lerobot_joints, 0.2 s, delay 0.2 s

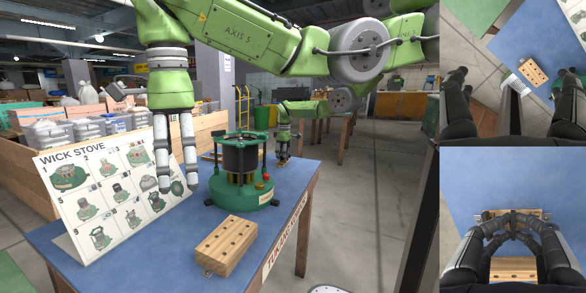R joints 28 1 22 62 148 103 32, 437 -386 796, 0 0 -100, 5 100 0, 4, tips 19 -9 146, 18 11 146, -18 10 146, -18 -10 147. L joints 42 -19 86 46 120 148 -150, 385 471 1057, 0 0 -100, 68 -74 0, 126, tips 18 83 141, 18 -82 142, -18 -82 142, -18 83 142. Torso joints 831. Base. Camera 142 726 1186, 51 -82 -28, -85 -52 -4
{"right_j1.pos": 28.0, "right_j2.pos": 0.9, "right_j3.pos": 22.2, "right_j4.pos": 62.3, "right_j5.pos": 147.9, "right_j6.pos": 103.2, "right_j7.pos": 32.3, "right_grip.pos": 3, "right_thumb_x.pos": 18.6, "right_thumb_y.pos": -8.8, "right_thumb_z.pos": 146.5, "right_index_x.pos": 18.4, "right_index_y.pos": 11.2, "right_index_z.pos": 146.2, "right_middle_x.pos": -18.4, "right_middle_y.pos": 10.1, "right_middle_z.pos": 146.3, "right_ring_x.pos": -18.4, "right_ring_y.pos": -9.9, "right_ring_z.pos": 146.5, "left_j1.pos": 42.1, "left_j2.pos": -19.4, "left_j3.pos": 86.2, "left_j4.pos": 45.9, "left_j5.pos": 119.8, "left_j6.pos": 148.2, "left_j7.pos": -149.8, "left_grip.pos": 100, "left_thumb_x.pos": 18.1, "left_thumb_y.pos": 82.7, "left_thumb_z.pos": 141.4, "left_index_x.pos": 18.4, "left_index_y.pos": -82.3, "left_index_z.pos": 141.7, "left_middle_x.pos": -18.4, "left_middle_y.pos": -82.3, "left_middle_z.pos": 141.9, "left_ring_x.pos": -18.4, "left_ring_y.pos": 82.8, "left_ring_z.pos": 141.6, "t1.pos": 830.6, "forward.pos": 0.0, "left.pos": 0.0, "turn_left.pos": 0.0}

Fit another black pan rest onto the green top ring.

{"right_j1.pos": 27.6, "right_j2.pos": -1.7, "right_j3.pos": 26.2, "right_j4.pos": 65.6, "right_j5.pos": 144.7, "right_j6.pos": 109.7, "right_j7.pos": 30.1, "right_grip.pos": 0, "right_thumb_x.pos": 18.6, "right_thumb_y.pos": 8.7, "right_thumb_z.pos": 137.6, "right_index_x.pos": 18.4, "right_index_y.pos": -12.6, "right_index_z.pos": 133.8, "right_middle_x.pos": -18.4, "right_middle_y.pos": -14.4, "right_middle_z.pos": 132.8, "right_ring_x.pos": -18.4, "right_ring_y.pos": 11.7, "right_ring_z.pos": 134.8, "left_j1.pos": 42.2, "left_j2.pos": -19.4, "left_j3.pos": 86.2, "left_j4.pos": 46.0, "left_j5.pos": 119.8, "left_j6.pos": 148.2, "left_j7.pos": -149.8, "left_grip.pos": 100, "left_thumb_x.pos": 18.0, "left_thumb_y.pos": 82.7, "left_thumb_z.pos": 141.5, "left_index_x.pos": 18.4, "left_index_y.pos": -83.1, "left_index_z.pos": 141.7, "left_middle_x.pos": -18.4, "left_middle_y.pos": -82.4, "left_middle_z.pos": 141.9, "left_ring_x.pos": -18.4, "left_ring_y.pos": 82.9, "left_ring_z.pos": 141.5, "t1.pos": 830.6, "forward.pos": 0.1, "left.pos": 0.0, "turn_left.pos": 0.0}
